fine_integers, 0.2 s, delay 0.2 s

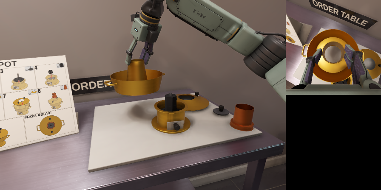R 810 218 255, 50 20 -85, 37 -93 0, 65. Camera 208 378 333, 90 -26 -34, -30 -95 -5
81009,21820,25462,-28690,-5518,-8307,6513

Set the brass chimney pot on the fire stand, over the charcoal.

74759,16614,28792,-29852,-1572,-8575,5549
